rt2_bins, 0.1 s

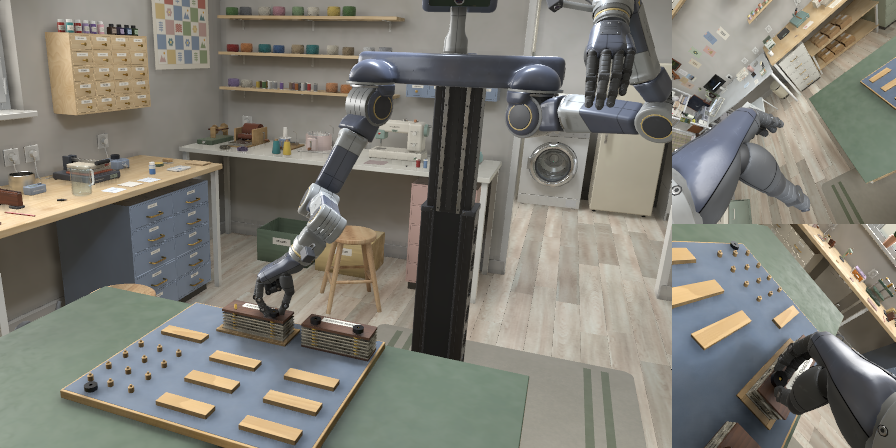R 521 -275 913, 0 0 -100, 28 -96 0, 15, tips 10 32 123, 24 62 125, 6 61 125, -10 42 56, -22 42 51. L 443 324 1412, 0 0 -100, -100 0 0, 96, tips 15 12 123, 21 -106 124, 4 -106 125, -13 -107 122, -28 -104 102. Base. Camera 1597 275 1482, -90 -34 -29, -36 93 3

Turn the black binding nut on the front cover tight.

0 128 128 128 128 128 128 254 128 128 128 128 128 128 128 128 128 128 128 128 128 128 128 128 128 128 128 128 128 0 128 128 128 128 128 128 128 128 128 128 128 128 128 128 128 128 128 128
